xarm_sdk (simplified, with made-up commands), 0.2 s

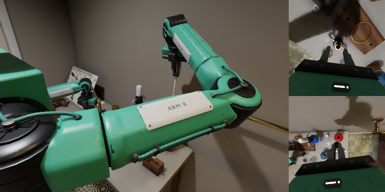R 695 -136 480, 32 4 -95, 13 -99 0, 9. L 503 365 118, 0 1 -100, 51 -86 -1, 44. Base. Camera 58 -484 700, 68 58 -44, 66 -75 3
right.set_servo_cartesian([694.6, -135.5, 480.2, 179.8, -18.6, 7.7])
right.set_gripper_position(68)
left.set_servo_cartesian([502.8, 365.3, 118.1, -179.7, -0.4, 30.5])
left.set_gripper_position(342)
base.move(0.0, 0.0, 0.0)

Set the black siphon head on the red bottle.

right.set_servo_cartesian([694.5, -135.4, 480.2, 179.8, -18.6, 7.7])
right.set_gripper_position(47)
left.set_servo_cartesian([503.2, 357.8, 111.1, -179.8, -0.3, 30.3])
base.move(0.1, 0.0, 0.0)
